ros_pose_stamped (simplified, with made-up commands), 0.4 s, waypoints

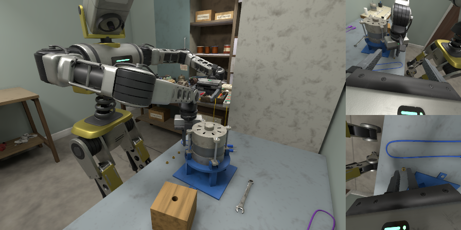R 376 38 36, 0 0 -100, 93 36 0, 20. L 374 194 198, -18 -92 -35, -98 19 0, 110. Base. Camera 592 -540 426, -41 83 -39, 90 43 -2
right_pose: {position: {x: 0.3764, y: 0.0381, z: 0.0363}, orientation: {x: -0.565, y: -0.825, z: -0.001, w: 0.001}}
right_gripper: {position: 0.0200}
left_pose: {position: {x: 0.3743, y: 0.1944, z: 0.1979}, orientation: {x: 0.521, y: -0.636, z: 0.363, w: 0.439}}
left_gripper: {position: 0.1100}
base: {forward: 0.0000, left: 0.0000, turn_left: 0.000}

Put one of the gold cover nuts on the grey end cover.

right_pose: {position: {x: 0.3763, y: 0.0372, z: 0.0129}, orientation: {x: -0.566, y: -0.824, z: -0.001, w: 0.001}}
base: {forward: 0.0001, left: -0.0001, turn_left: 0.000}
